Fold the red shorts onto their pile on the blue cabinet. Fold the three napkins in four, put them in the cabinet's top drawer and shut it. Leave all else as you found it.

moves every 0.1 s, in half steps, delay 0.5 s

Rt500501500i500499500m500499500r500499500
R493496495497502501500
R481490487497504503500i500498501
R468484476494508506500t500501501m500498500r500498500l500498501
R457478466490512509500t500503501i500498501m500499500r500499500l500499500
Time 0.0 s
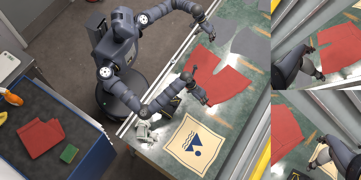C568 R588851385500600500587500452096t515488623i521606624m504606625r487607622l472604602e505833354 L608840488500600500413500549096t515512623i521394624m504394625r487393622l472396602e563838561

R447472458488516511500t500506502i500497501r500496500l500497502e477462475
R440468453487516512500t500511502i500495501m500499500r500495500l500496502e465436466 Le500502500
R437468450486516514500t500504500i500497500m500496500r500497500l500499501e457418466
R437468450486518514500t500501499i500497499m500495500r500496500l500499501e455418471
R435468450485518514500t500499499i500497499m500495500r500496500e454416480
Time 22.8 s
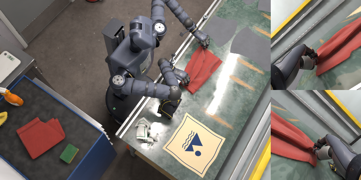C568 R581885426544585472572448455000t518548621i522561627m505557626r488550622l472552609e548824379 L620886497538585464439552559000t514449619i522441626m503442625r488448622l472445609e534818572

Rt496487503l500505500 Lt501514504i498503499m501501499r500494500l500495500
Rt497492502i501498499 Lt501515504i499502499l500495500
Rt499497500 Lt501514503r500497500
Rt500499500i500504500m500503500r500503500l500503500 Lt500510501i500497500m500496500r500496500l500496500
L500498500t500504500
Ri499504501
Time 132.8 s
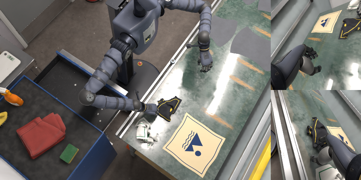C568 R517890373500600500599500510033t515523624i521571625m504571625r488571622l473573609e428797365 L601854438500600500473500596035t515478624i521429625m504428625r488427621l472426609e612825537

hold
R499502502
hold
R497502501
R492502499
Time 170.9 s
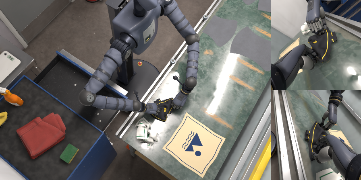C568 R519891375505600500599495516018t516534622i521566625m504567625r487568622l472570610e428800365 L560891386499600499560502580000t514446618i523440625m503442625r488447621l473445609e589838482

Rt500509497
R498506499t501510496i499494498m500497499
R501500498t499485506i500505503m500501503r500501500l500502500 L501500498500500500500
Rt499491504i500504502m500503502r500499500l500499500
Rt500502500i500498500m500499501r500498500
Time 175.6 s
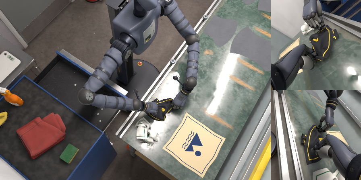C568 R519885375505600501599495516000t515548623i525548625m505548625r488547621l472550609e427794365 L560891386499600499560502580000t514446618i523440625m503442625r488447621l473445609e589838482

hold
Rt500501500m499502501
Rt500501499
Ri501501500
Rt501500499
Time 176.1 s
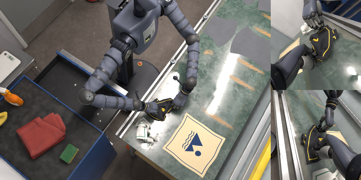C568 R519885375505600501599495516000t514546623i522551626m503549625r488551621l472553609e427794365 L560891386499600499560502580000t514446618i523440625m503442625r488447621l473445609e589838482

Rt501501499
R501498498t501501500i501503501 L500500500
R501490498t501498500i501506501m500502500r500502500l500502500 L500494500500498500500
R503480497500502500500t500492501i501510502m500506500r500505500l500506500 L502488501500496500500
R504472495t500490501i501511502m500508501r500508501l500507500 L502480501500494500500
R504468495500502500500t500490501i502511501m500507500r500507500l500507500 L502474501501494498500
R505464493500502500500t501493501i501512501m501506500r500506500l500506500 L504470501501492498500
R507464492500504500500t501495501i500508499m501505500r500505500l500505500 L504468501500492500500
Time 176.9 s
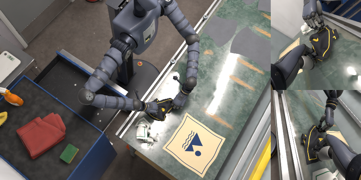C568 R519885375505600501599495516000t512543622i523548625m502551626r488551621l472553609e427794365 L560891386499600499560502580000t514446618i523440625m503442625r488447621l473445609e589838482

R509466493t501496501i498506499m501505500r500505500l500505500 L506466502500492500500
R509470493501502498500t501496500i498504499m501505500r500506500l500505500 L506464502500492500500
R507476492501504498500t501497500 L507462505497490501500
R509480493501504496500t501497500i499503500m500503500r500504500l500504500 L508460507496488501500
R512482491502504494500 L512458508493488502500
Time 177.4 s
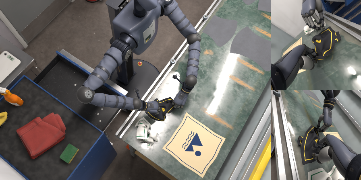C568 R520878373505600500599495515012t512533623i524559627m503560626r488559621l472561609e427787365 L561886386500600499556501583000t514446618i523440625m503442625r488447621l473445609e591836482

R512484489500504494500t501498500i499502499m500502499r500502500l500503500 L516458510492488504500
R512486489499504496500 L519456513492486504500
R514486490499502496500t501498501i500502500m500503500r500502500l500502500 L520454516492486504500
R514486490500502494500i500502500m500502500r500502500 L520454516492488504500
R514486490500504494500t500497500i500503500m500503500r500503500l500503500 L522452516492488504500e522486527
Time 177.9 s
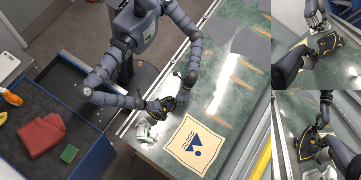C568 R522870371507600501599493511024t514527624i522566626m504566626r488567621l472568609e427783365 L562876387499600497548503588000t514446618i523440625m503442625r488447621l473445609e595834485

R514488490499504496500i500502500 L524452517490488503500
R516490491499504496500t500497500i500503500m500503500r500503500l500503500 L525450519490488503500t507476484
R516490491502504494500t500498500 L525452519492486504500
R517490489502504494500t500497500i500502500m500502500r500502500l500502500 L525450519492486504500
R515492488500504494500t500498500 L525452519493488502500
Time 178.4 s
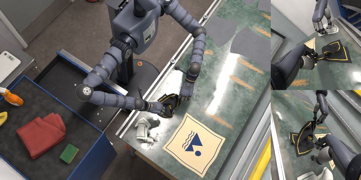C568 R526866368512599501599488508030t515525625i521569626m504569625r488569621l472571609e427783365 L567863390497599490537511592000t514446618i523440625m504443625r488447621l473445609e600832492

R514494490499504496500t500497500i500502500m500502500r500502500l500503500 L523452519493488502500
R513494492499504496500r500502500 L523452519492486504500
R515494493500502494500i500502500m500502500r500502500 L524452517490486503500
R513494492500502494500 L520454516489488502500
R513494494499504496500t500499500i500502500m500502500r500502500l500501500 L519454517487488500500
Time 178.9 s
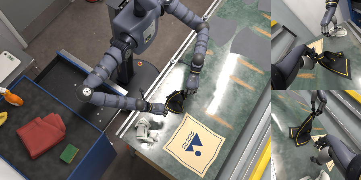C568 R530863365517599501598483504037t515521624i521573625m504573625r488573622l472575609e427785365 L574850394496598481525520595000t514446618i523440625m504443625r488447621l473445609e605829499

R513496494499504496500 L519454517485486499500
R512496496499502496500t500498500l500502500 L519456517485486499500
R513496494499502496500 L520456516487486500500
R515496495499502496500i500501500m500501500r500501500 L520454516487486500500
R514496496499504496500 L519454517485486499500
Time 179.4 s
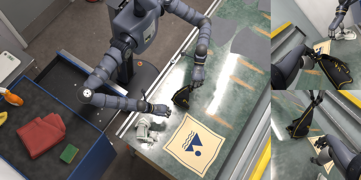C568 R534862363521598501598479502041t515519624i521575625m504575625r488575622l472578609e427789365 L580838398496596473514527595000t514446618i523440625m504443625r488447621l473445609e609827506

R512496496499504496500t500498500i500502500m500502500r500502500l500501500 L519456517485486499500
R512496496499502496500 L519454517485486499500
R512496496499502496500l500502500 L520454516485486499500
R512498496500504494500 L520456516485486499500e506492513
R514498496t501499500i500501500m500501500r500501500 L520456516485486499500
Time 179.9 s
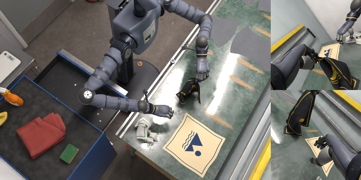C568 R538860361526597500597474499045t515517624i521577625m504577625r488577622l472580609e428793364 L586824403502591460501540591000t514446618i523440625m504443625r488447621l473445609e610826512

R513498498499502496500 L517454517486486497500
R513498498499502496500t500499500i500501500m500501500r500502500l500501500 L517456517488486498500
R511500500501504496500t500499500i500501500r500501500 L518460515487486500500
R509500499501502496500t500499500m500501500r500501500 L515466512487488500500
R507500498499502497500 L511474510492492499500
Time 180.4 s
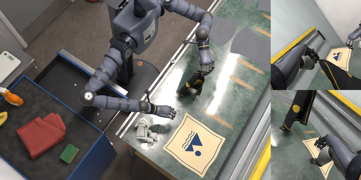C568 R542860360530595499595470496049t514515624i521578625m504579625r488579622l472581609e429797364 L591812407508585448490553584000t514446618i523440625m504443625r488447621l473445609e612825516

R504500499 L508482507496496499500
R502500501 L503492503498498499500
hold
hold
hold
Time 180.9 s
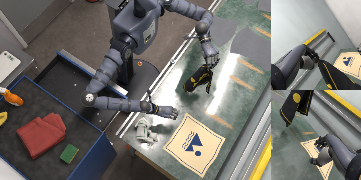C568 R545859359533594498594467494051t515514624i521580625m504580625r488580621l472582609e430801364 L596800410516578440480563575000t514446618i523440625m504443625r488447621l473445609e612825518

L500500500
hold
hold
hold
hold
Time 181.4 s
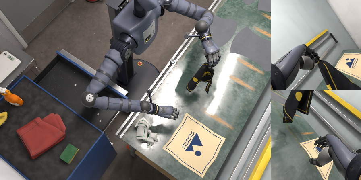C568 R546859359534594498594466493051t515514624i521580625m504580625r488581621l472582609e430802364 L597798411518577438479564574000t514446618i523440625m504443625r488447621l473445609e612824518

hold
hold
hold
hold
hold
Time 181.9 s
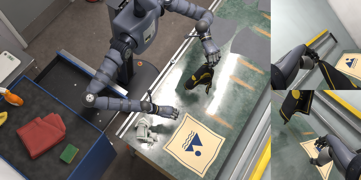C568 R546859359534594498594466493051t515514624i521580625m504580625r488581621l472582609e430802364 L597798411518577438479564574000t514446618i523440625m504443625r488447621l473445609e612824518

hold
hold
hold
hold
hold
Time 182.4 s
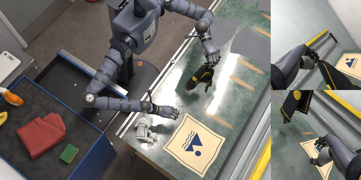C568 R546859359534594498594466493051t515514624i521580625m504580625r488581621l472582609e430802364 L597798411518577438479564574000t514446618i523440625m504443625r488447621l473445609e612824518

hold
hold
hold
hold
hold
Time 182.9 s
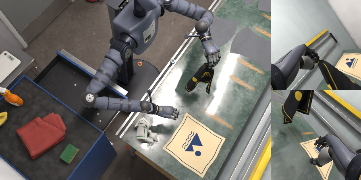C568 R546859359534594498594466493051t515514624i521580625m504580625r488581621l472582609e430802364 L597798411518577438479564574000t514446618i523440625m504443625r488447621l473445609e612824518

hold
hold
hold
hold
hold
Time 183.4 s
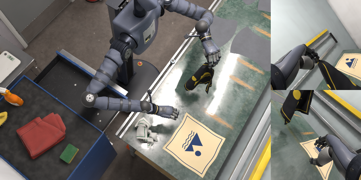C568 R546859359534594498594466493051t515514624i521580625m504580625r488581621l472582609e430802364 L597798411518577438479564574000t514446618i523440625m504443625r488447621l473445609e612824518

hold
hold
hold
hold
hold
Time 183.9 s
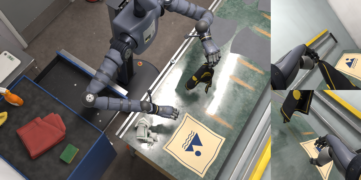C568 R546859359534594498594466493051t515514624i521580625m504580625r488581621l472582609e430802364 L597798411518577438479564574000t514446618i523440625m504443625r488447621l473445609e612824518

hold
hold
hold
hold
hold
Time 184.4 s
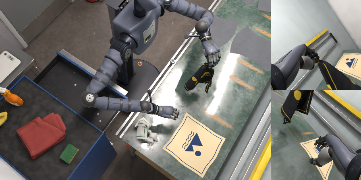C568 R546859359534594498594466493051t515514624i521580625m504580625r488581621l472582609e430802364 L597798411518577438479564574000t514446618i523440625m504443625r488447621l473445609e612824518

R511490498504498501500
R524478493506498502500
R537468490509496503500
R548462489513496505500m500499500
R556456490515494505500
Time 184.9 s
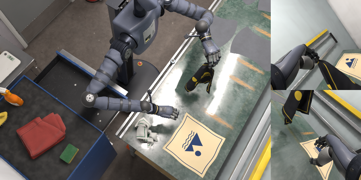C568 R546859359534594498594466493051t515514624i521580625m504580625r488581621l472582609e430802364 L597798411518577438479564574000t514446618i523440625m504443625r488447621l473445609e612824518

R560456493517494506500r500499500
R561458496517494506500
R560462498517494506500t500501500i500499500l501499500
R559464500517494506500
R556468503517494506500
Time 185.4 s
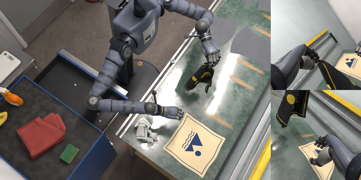C568 R553853358531595505595469493051t515514624i521580625m504580625r488581621l472582609e436812362 L597798411518577438479564574000t514446618i523440625m504443625r488447621l473445609e612824518

R555472507517494506500
R552476508517494506500t500501500
R552478510515494505500m500499500
R549482511515494505500
R548484515517494506500
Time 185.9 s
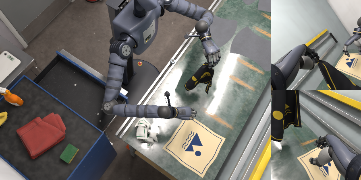C568 R569842357525594523597476495050t515514624i521579625m504579625r488580622l473582609e458823359 L597798411518577438479564574000t514446618i523440625m504443625r488447621l473445609e612824518

R545486518517494506500t500501500i500499500r500499500l500499500
R541488521517494506500
R539492522517494506500
R537494526517494506500r500499500
R535496527517494506500t500501500
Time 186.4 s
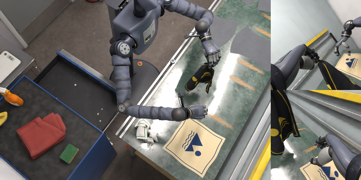C568 R583836360517591539598482498049t515515624i521579625m504579625r488580622l473581609e479824358 L598798411518577438479564574000t514446618i523440625m504443625r488447621l473445609e612824518

R532498528517494506500i500499500m500499500
R531502532517494506500m501500500r500498500l500498500
R532508537518494509500t500506500i500497500m500498500
R532512541518494510500t500502500m500497500r500498500l500498500
R531518545518494510500t500507499i500496500
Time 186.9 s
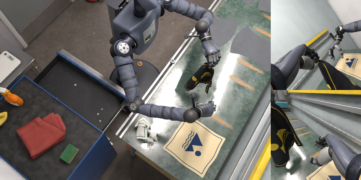C568 R594833366509584554599488501048t515516624i521578625m504579625r488579622l473581609e495823361 L598798411518577438479564574000t514446618i523440625m504443625r488447621l473445609e612824518

R529526544518494510500t499500500i500498500m500497500r500498500l500498500
R521528541513496507500t500505500i500497500m500499500e524506517
R513528541t500498500i500499500r500497500l500497500
R502530537t500504500i500497500m500499500r500498500
R494532534t500499500i500499500m500499500r500498500
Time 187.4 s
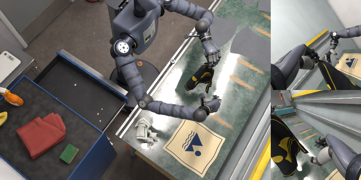C568 R603834376499574568600495506042t515519624i521576625m504577625r488577622l473579609e508822366 L597798411518577438479564574000t514446618i523440625m504443625r488447621l473445609e612824518

R493526527m500498500
R493520519i500501500
R495510509
R499502504502500501500t500499500
hold
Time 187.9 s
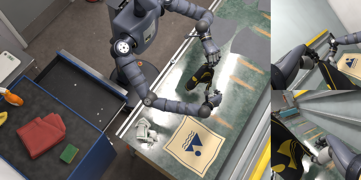C568 R608841388494567574600500509037t515522624i521572625m504574625r488574622l473576609e512826371 L598798411518577438479564574000t514446618i523440625m504443625r488447621l473445609e612824518

hold
R498500499r500498500l500498500
Rt500508499i500496499m500498499r500496500l500496500
R496502499t500503500i500497500m500497500r500497500
Rt500508499i500496500m500498500r500496500l500495500
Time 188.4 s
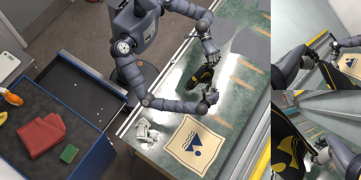C568 R606845392494567574600500509036t515522624i521572625m504573625r488573622l473575609e510830371 L598798411518577438479564574000t514446618i523440625m504443625r488447621l473445609e612824518

R496502499t502519495i499490498m500494499l500497500
Rt500503500i500496500m500495500r500496500l500496500
R496502501i500497500
Rt499495502i500502501m500501501r500495500l500495500
R496502499t501514496i500493498m500497499r500496500
Rt500502501i500497501m500496501r500496500l500496500
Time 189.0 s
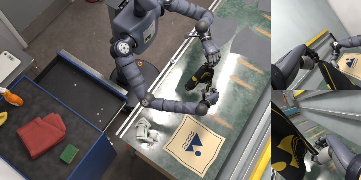C568 R606846392494567574600500509030t515525624i521570625m504570625r488570622l473572609e509830371 L598798411518577438479564574000t514446618i523440625m504443625r488447621l473445609e612824518

R498502499t500500501m500496500
R497500501t499496503i500499502m500496501r500497500l500497500
R496500501t500502500i500497499m500498499r500495500l500495500
R496502499t501515495i500491497m500495498r500495500l500495500
Rt500502499i500497499m500499499r500497500l500498500
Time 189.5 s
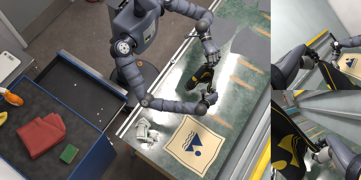C568 R605846392494567574600500509017t515533623i521564625m504566625r488563622l472565609e508830371 L598798411518577438479564574000t514446618i523440625m504443625r488447621l473445609e612824518

R498502499t501510496i500493498m500497499r500496500l500497500
R496502501t499495502i500501501m500499501l500497500
Rt500497502i500498501m500497501r500495500l500495500
Rt500497502r500495500l500495500
Rt500501501i500496500m500496500r500495500l500495500
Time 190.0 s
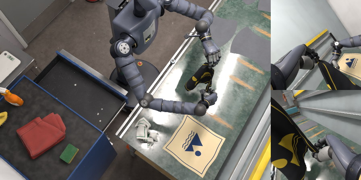C568 R604847392494567574600500509005t515538623i521557625m504560625r488557622l472559609e508831371 L598798411518577438479564574000t514446618i523440625m504443625r488447621l473445609e612824518

Rt500503501i500495500m500495500r500495500l501495500
Rt500504500i500495500
Rt500505500i500494499m500495500
Rt500507499m500495500l500499500
Rt500506500m500495500
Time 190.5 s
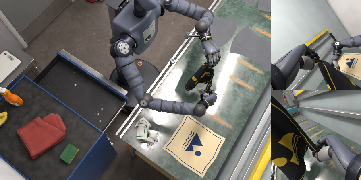C568 R604847392494567574600500509002t515538624i521555625m504556625r488552622l472554609e507831371 L597798411518577438479564574000t514446618i523440625m504443625r488447621l473445609e612824518

Rt502519493i498489496m500496498
Rt505535482i497480490m501491494
Rt507550471i496473485m502486491
Rt508548472
Rt508546473i496474486m502486493
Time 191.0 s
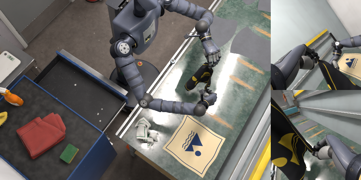C568 R604847392494567574600500509000t514539626i522551626m504551626r488547622l473549609e507831371 L598798411518577438479564574000t514446618i523440625m504443625r488447621l473445609e612824518

hold
hold
hold
hold
hold
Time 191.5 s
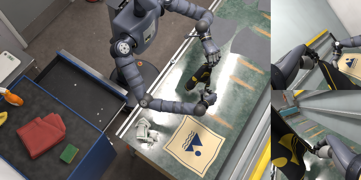C568 R604847392494567574600500509000t514544625i522550625m503550625r488547622l472549609e507831371 L598798411518577438479564574000t514446618i523440625m504443625r488447621l473445609e612824518

hold
hold
hold
hold
hold
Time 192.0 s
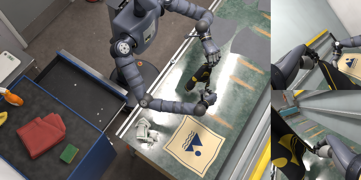C568 R604847392494567574600500509000t514545625i522550626m503550626r488547622l472549609e507831371 L598798411518577438479564574000t514446618i523440625m504443625r488447621l473445609e612824518

hold
hold
hold
hold
hold
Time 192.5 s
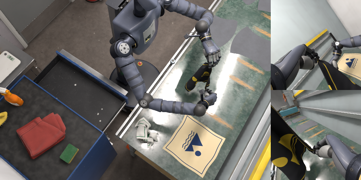C568 R604847392494567574600500509000t514545625i522550626m503550626r488547622l472549609e507831371 L598798411518577438479564574000t514446618i523440625m504443625r488447621l473445609e612824518

hold
hold
hold
hold
hold
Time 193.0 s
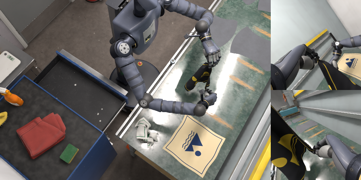C568 R604847392494567574600500509000t514545625i522550626m503550626r488547622l472549609e507831371 L598798411518577438479564574000t514446618i523440625m504443625r488447621l473445609e612824518

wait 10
R496494501496504499500 L502502507
R491486501492508497500 L505504517502502501500
R485478501489510496500 L508506526506504502500
R480472502485514495500 L511508534508504503500
R478466503483516494500 L514512539508506503500
R477464505481518493500 L513514541508506501500
R477464505482518491500 L515514541508506501500
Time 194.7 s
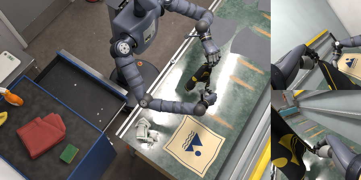C568 R603847392495567574600499508000t514545625i522550626m503550626r488547622l472549609e506831370 L598798412518577438479564574000t514446618i523440625m504443625r488447621l473445609e612824519

R475466506482518491500 L514514539509506503500
R474466508482518491500m503485491 L515516535509506503500
R476466508482520491500 L516516533510506501500
R476468508481520493500 L517516531510506501500
R477470511480518495500t508539475 L515516529509504503500
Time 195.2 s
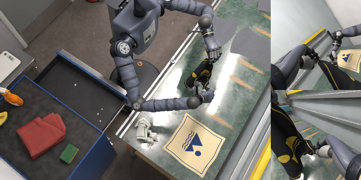C568 R599839392508577563600495495000t514546624i522551626m502550626r488547622l472549609e496830365 L601801421514581443481559579000t514446618i523440625m504443625r488447621l473445609e613823530

R477472511479518495500 L514518526508502503500
R476472513477520494500 L515520524508502501500
R476470515476520496500 L515518524508500501500
R476472515478518496500t508537476 L515518524508500501500
R476474515478518496500 L514520522510500501500
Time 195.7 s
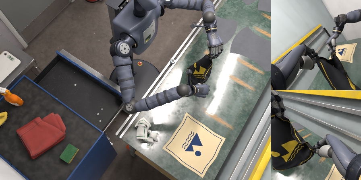C568 R593832393522585548597486480000t513550623i523552626m503552628r488547622l472549609e486827361 L604805430510585449485552584000t514446618i523440625m504443625r488447621l473445609e613820541

R476476515478520496500 L512520519510500501500
R476476515478518496500e524480498 L511520517508500503500
R478480515480516497500 L509518516506500502500
R483484513485512499500 L507512511504500499500
R488490509490510499500 L506508508504498499500
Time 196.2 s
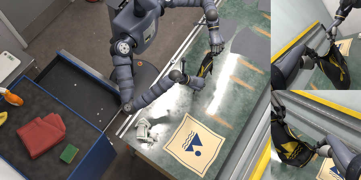C568 R587824395534591524591475467000t513552623i523552626m503553628r488547622l472549609e485823359 L608810437508589455485545588000t514446618i523440625m504443625r488447621l473445609e611819549

R495494502
L500502500
hold
hold
hold
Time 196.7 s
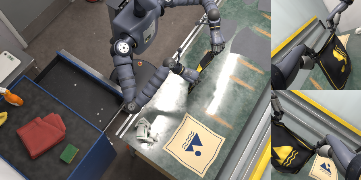C568 R581817399539592499583464458000t513552622i523552626m503553628r488547622l472549609e490820358 L611816442506592462485539591000t514446618i523440625m504443625r488447621l473445609e610818553

hold
hold
hold
hold
hold
